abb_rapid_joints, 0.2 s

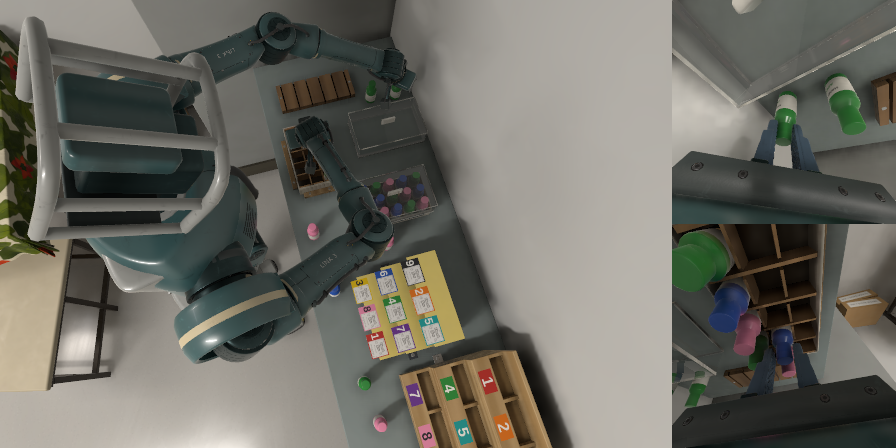R joints 65 -9 -102 77 61 -52 15, 354 219 885, 8 43 -90, -98 19 0, 25. L joints 75 18 -110 42 -109 52 -107, 670 259 876, 37 23 -90, -55 83 -1, 20. Torso joints 501. Base. Camera 171 -325 1973, 12 25 -96, 89 -46 0
T_ROB_R: MoveAbsJ [65.4,-8.9,-102.4,76.9,61.2,-51.9,14.9], vmax, fine, tool0;
T_ROB_R: g_MoveTo 25.1;
T_ROB_L: MoveAbsJ [75.4,17.7,-109.6,41.9,-108.8,52.4,-107.0], vmax, fine, tool0;
T_ROB_L: g_MoveTo 19.6;
Set_torso [501.2];
Set_base [0.0,0.0,0.0];

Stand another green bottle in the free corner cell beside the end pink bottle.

T_ROB_R: MoveAbsJ [67.4,-6.4,-101.1,82.1,61.4,-54.1,16.7], vmax, fine, tool0;
T_ROB_L: MoveAbsJ [78.9,20.3,-109.5,47.5,-108.9,55.3,-105.6], vmax, fine, tool0;
T_ROB_L: g_MoveTo 0.0;
Set_base [-0.1,0.0,0.0];
